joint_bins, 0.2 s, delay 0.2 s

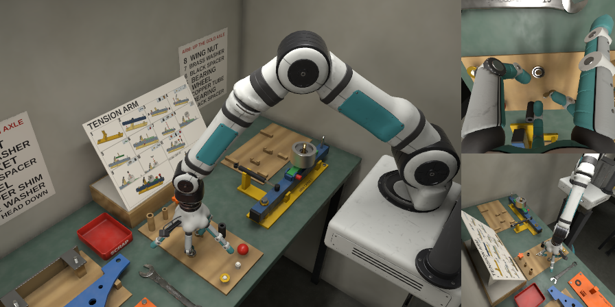R joints -32 49 99 -1 32 89, 516 284 59, 0 -1 -100, 55 -83 1, 49, tips 0 -32 133, 108 -35 134, 19 27 133, -19 26 133, -113 -37 129. Torso joints 834. Base. Camera -17 802 953, 49 -62 -61, -78 -63 2

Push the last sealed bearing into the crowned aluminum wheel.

128 128 128 128 128 128 80 128 128 128 128 128 128 128 128 128 128 128 128 128 128 128 128 128 128 128
